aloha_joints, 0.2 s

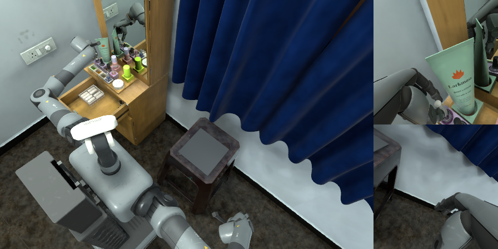R joints 38 127 -84 125 -138 12 -106, 338 -469 132, 0 0 -100, 97 -25 0, 96, tips 17 -13 122, 29 106 123, 6 107 125, -18 107 121. L joints -16 76 18 83 52 -59 64, 459 752 251, 24 -9 -97, -37 -93 0, 3, tips 17 -33 124, 25 -60 126, 6 -45 63, -14 -43 57. Torso joints 412. Base. Camera -47 -330 1365, 43 28 -86, 68 -72 11
[-0.277, 1.328, 0.317, 1.453, 0.916, -1.026, 1.125, 0.03, 0.017, -0.033, 0.124, 0.025, -0.060, 0.126, 0.006, -0.045, 0.063, -0.014, -0.043, 0.057, 0.663, 2.213, -1.458, 2.178, -2.416, 0.217, -1.852, 1.00, 0.017, -0.013, 0.122, 0.029, 0.106, 0.123, 0.006, 0.107, 0.125, -0.018, 0.107, 0.121, 0.412, 0.000, 0.000, 0.000]

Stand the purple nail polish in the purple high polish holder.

[-0.275, 1.327, 0.314, 1.451, 0.916, -1.025, 1.124, 0.04, 0.017, -0.032, 0.124, 0.025, -0.062, 0.125, 0.006, -0.045, 0.063, -0.013, -0.043, 0.057, 0.663, 2.213, -1.457, 2.179, -2.416, 0.218, -1.852, 1.00, 0.017, -0.013, 0.122, 0.029, 0.106, 0.124, 0.006, 0.107, 0.125, -0.018, 0.107, 0.121, 0.412, 0.000, 0.000, 0.000]
